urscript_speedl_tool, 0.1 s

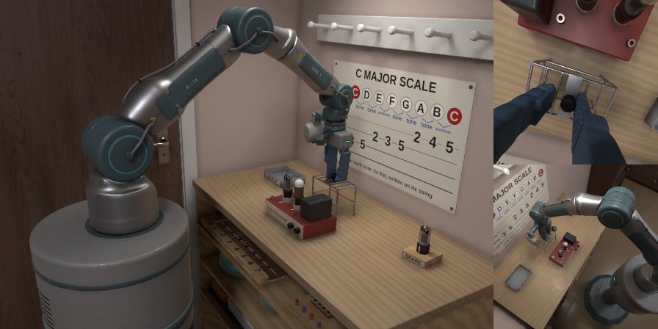R 262 507 1311, 1 100 1, -48 0 88, 30. Base. Camera 1483, 0 34 94, 100 1 0

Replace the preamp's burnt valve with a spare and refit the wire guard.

speedl(in_tool([-0.002, 0.015, -0.018, 0.00, 0.00, 0.00]), a=5)
rq_move(169)
set_base([0.000, 0.000, 0.00])
